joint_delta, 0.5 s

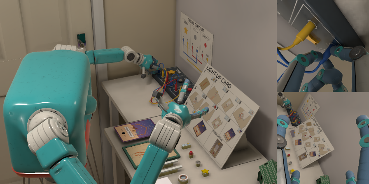R joints 36 46 8 118 106 -66 78, 436 -196 432, 32 94 -11, 94 -33 -12, 126, tips 0 -73 123, 72 0 123, 0 72 123, -72 0 123. L joints -7 63 10 68 64 -25 -1, 421 791 64, 75 37 -55, -50 -23 -83, 0, tips 0 25 123, 9 0 124, 0 17 79, -8 0 125. Torso joints 458. Base. Camera 290 -1390 1159, 1 87 -50, 100 -2 -2

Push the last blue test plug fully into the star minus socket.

R502500499500499500501500 L498504500504498489508500t500500500i489500495m500500501r510500494
